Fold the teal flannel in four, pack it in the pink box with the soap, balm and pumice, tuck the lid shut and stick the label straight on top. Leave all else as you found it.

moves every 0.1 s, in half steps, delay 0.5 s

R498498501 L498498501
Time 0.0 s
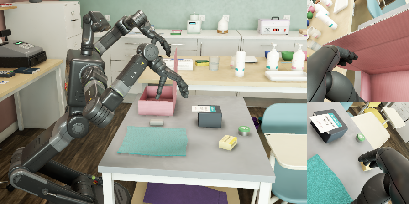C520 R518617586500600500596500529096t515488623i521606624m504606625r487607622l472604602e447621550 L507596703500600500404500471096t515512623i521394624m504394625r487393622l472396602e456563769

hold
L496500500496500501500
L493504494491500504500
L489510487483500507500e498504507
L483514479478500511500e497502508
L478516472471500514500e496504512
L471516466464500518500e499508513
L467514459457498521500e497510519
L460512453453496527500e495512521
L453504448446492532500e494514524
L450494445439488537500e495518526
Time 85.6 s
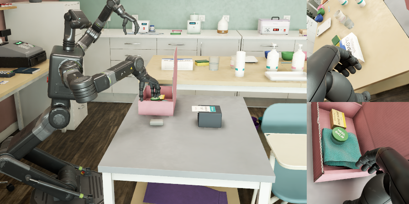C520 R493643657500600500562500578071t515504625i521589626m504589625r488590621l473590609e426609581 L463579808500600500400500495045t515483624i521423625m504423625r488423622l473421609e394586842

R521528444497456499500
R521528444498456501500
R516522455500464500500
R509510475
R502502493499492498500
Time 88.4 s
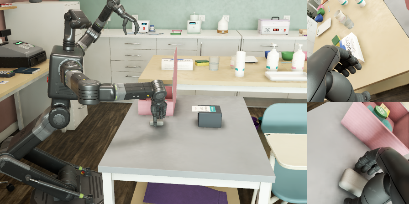C520 R502665633500600500504500600062t515508625i521585626m504585625r488586621l473583611e432612584 L463579808500600500400500495045t515483624i521423625m504423625r488423622l473421609e394586842

Rt500500499i500498499m500499499r500495500l500495500
Rt500505499i500498499m500499499r500500501l500494500
Rt500511498i500496499r500500501
R498478501t500512498m500497499r500499500
R497444503500504500500t500512498i499494499m500495499r500497499
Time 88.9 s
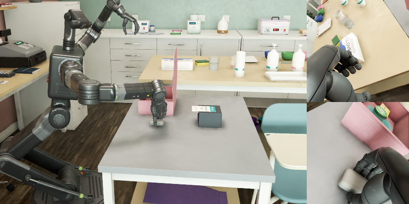C520 R502665633500600500504500600037t515519625i521572626m504571626r488571621l473575609e432612584 L463579808500600500400500495045t515483624i521423625m504423625r488423622l473421609e394586842

R493424514500512500500i499493499l500498500
R487428527500526500500
R482446537500536500500i500494499
R482460542500540500500
R482464542500540500500
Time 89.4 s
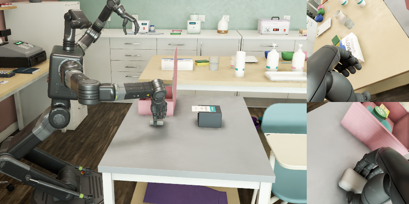C520 R502661633500600500505500600036t515520624i521571625m504571625r487571622l473569609e432611584 L463579808500600500400500495045t515483624i521423625m504423625r488423622l473421609e394586842

R484466541500540500500
R484466541500542500500
R484466541500542500500
R484468541500540500500
R487472542500540500500
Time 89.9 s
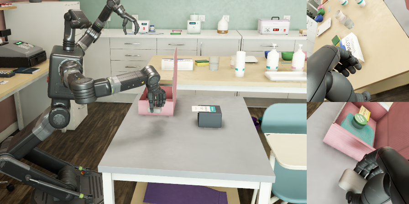C520 R499649641500600500532500595036t516520624i521571625m504571625r487570622l473567609e427609582 L463579808500600500400500495045t515483624i521423625m504423625r488423622l473421609e394586842

R492474544502542499500
R496476545502542499500
R502482544500540500500
R507486545500540500500e542484520
R512488547500542500500e549480526
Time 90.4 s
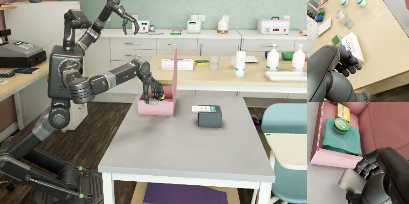C520 R496642651500600499561501579036t516520624i521571625m504571625r487570622l473567609e426609581 L463579808500600500400500495045t515483624i521423625m504423625r488423622l473421609e394586842

R516490545500542500500
R518494546500542500500t499512498
R520496546500540500500
R523498547502540499500
R525498546502540499500
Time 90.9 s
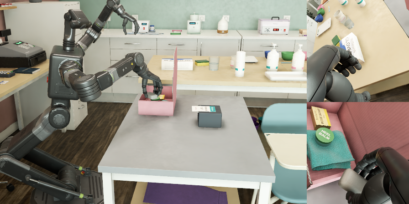C520 R497638662500600500584500554036t516520624i521571625m504571625r487570622l473567609e433606585 L463579809500600500400500495045t515483624i521423625m504423625r488423622l473421609e394586841

R523498547502542499500
R523498547500542500500e561478562
R523498547500542500500e559476567
R523496547500540500500e557478572
R517496538499532498500e543484558
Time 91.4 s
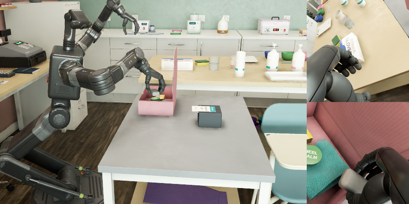C520 R503637673500600500597500523036t515520624i521571625m504571625r487570622l473567609e448602595 L463579809500600500400500495045t515483624i521423625m504423625r488423622l473421609e394586841

R508498520499518498500
hold
R497500497
hold
hold
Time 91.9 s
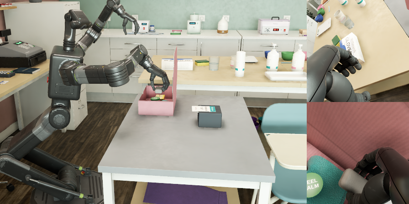C520 R509637684500600500600500490036t515520624i521571625m504571625r487570622l473567609e462598610 L463580809500600500400500495045t515483624i521423625m504423625r488423622l473421609e394586841

hold
R499532498
R499566498t498511498
R499592498
R499588498
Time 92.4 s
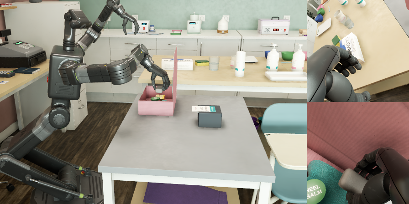C520 R509637685501600500599499488036t515520624i521571625m504571625r487570622l473567609e462597611 L463579809500600500400500495045t515483624i521423625m504423625r488423622l473421609e394586842

R497572499e503526501
R497550499
R497524499
hold
hold
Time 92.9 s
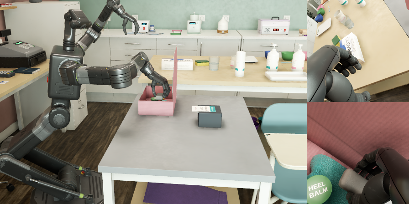C520 R509652685500600500599500488036t515520624i521571625m504571625r487570622l473567609e463604611 L463579809500600500400500495045t515483624i521423625m504423625r488423622l473421609e394586842

R500498500
hold
Rt500506499i500497499m500498499r500499499 Lt500495500i500505500m500505500r500505500l500505500
Rt501500500i500501500m500499500r500499500
Rt500499500m500501500r500501500l500501500 Lt500495500i500505500m500505500r500505500l500505500
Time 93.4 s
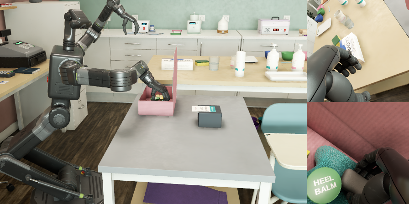C520 R509659685501600500599499488036t514520624i521571625m504571625r487570622l473567609e463606611 L463579809500600500400500495045t515483624i521423625m504423625r488423622l473421609e394586842

Rt500499500i500502500m500502500r500502500l500502500 Lt500496500i500504500m500504500r500503500l500503500
Rt500498500i500502500m500503500r500503500l500503500 Li500502500m500501500r500502500
Rt500498500i500503500m500503500r500503500l500504500 Lt500493499i500504499m500502500
Rt500493500i500509500m500509500r500510500l500513500 Lt500499500i500501500m500500501
Rr500510500 Lt500496499i500503500m500502500
Rt500496500m500506500 Lt500502500i500499500m500501500
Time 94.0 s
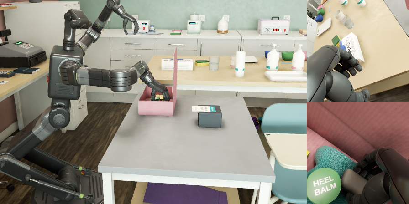C520 R509659685501600500599499488039t515518624i521572625m504571625r487571622l473568609e463606611 L463579809500600500400500495035t515478624i521428625m504429625r488428622l473426609e394586842

Rr500502500l500505500 Lm500500499
Lm500499500
hold
R497474499 L513498478499502498500
R499432498 L537498440500502496500
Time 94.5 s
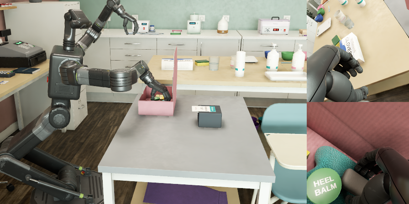C520 R509659685501600500599499488054t515512624i521581625m504581625r487582622l473581609e463606611 L463579809500600500400500495026t515473624i521432625m504431625r488430622l473428609e394586842

R497400488 L559498405500504494500
R494400468501500502500 L567498394502504493500
R486424439 L569498391501506491500
R480458411e440492431 L567498394501506491500e569474451
R475486389e422508417 L567498392499506492500e567472446
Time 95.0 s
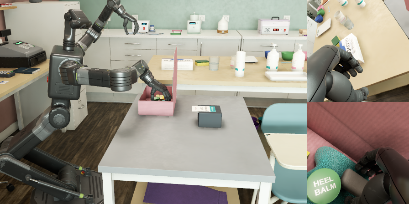C520 R509654685501600500599499488056t515511624i521582625m504582625r487583622l473585609e463604611 L466579805502600500400501496029t515475624i521431625m504430625r488430622l473428609e397585840

R473498384e413520416 L567496394499506492500
R474498381e407526423 L567496394498506490500
R476498385e400524428 L569498397498504490500
R479498409500502500500 L567498398499504492500
R485498452 L565498399499504492500
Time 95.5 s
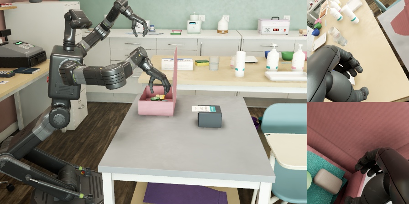C520 R506639670500600500599500488056t515511624i521582625m504582625r487583622l473585609e452600599 L482579779507600500400507500029t515475624i521431625m504430625r488430622l473428609e414578829

L567500398501506491500
L570500399500506489500
L568498400498506490500
L566498396498504490500e541488402
L564498397499504492500
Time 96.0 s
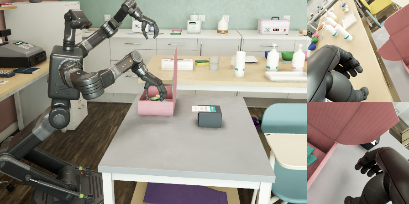C520 R501639646500600501599500487056t515511624i521582625m504582625r487583622l473585609e432605584 L499579753513599499401513505029t515475624i521431625m504430625r488430622l473428609e429573812

L564496397501506491500
L567498398499506492500e522492382
L569500397498506490500e511484371
L553496421499504492500e498484391
L526494457500502494500
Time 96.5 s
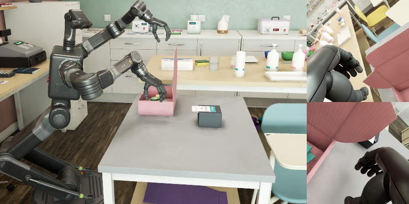C520 R501639646500600500599500487056t515511624i521582625m504582625r487583622l473585609e433605584 L516579728520598498402520509030t515475624i521431625m504430625r488430622l473428609e440571789

hold
R497496503 L498496505
hold
hold
hold
